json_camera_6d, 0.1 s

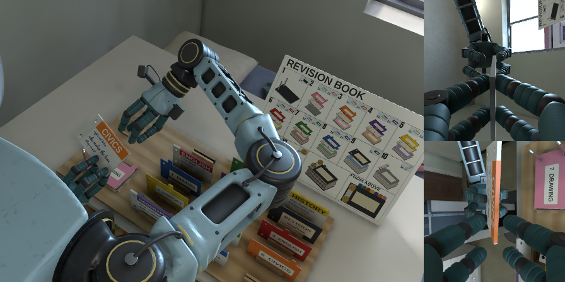R -177 -20 879, -68 69 26, 33 -3 94, 16, tips 19 -16 131, 19 16 131, -19 16 131, -19 -16 131. L -254 59 898, 72 -68 -9, 23 11 97, 0, tips 19 6 130, 19 -9 130, -19 -8 131, -19 6 131. Base. Camera 897, 9 -64 -77
{"right": {"position": [-0.177, -0.020, 0.879], "rotation": [-0.655, -0.725, 0.210, 0.334, -0.029, 0.942], "gripper": 0.016, "thumb": [0.019, -0.016, 0.131], "index": [0.019, 0.016, 0.131], "middle": [-0.019, 0.016, 0.131], "ring": [-0.019, -0.016, 0.131]}, "left": {"position": [-0.254, 0.059, 0.898], "rotation": [0.652, 0.722, -0.232, 0.227, 0.106, 0.968], "gripper": 0.000, "thumb": [0.019, 0.006, 0.130], "index": [0.019, -0.009, 0.130], "middle": [-0.019, -0.008, 0.131], "ring": [-0.019, 0.006, 0.131]}, "base": [0.000, 0.000, 0.000]}

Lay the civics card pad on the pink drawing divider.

{"right": {"position": [-0.120, 0.019, 0.870], "rotation": [-0.703, -0.680, 0.209, 0.400, -0.135, 0.907], "gripper": 0.016, "thumb": [0.019, -0.016, 0.131], "index": [0.019, 0.016, 0.131], "middle": [-0.019, 0.016, 0.131], "ring": [-0.019, -0.016, 0.131]}, "left": {"position": [-0.256, 0.057, 0.912], "rotation": [0.702, 0.660, -0.269, 0.130, 0.252, 0.959], "gripper": 0.000, "thumb": [0.019, -0.015, 0.117], "index": [0.019, 0.025, 0.107], "middle": [-0.019, 0.025, 0.106], "ring": [-0.019, -0.027, 0.105]}, "base": [0.000, 0.000, 0.000]}
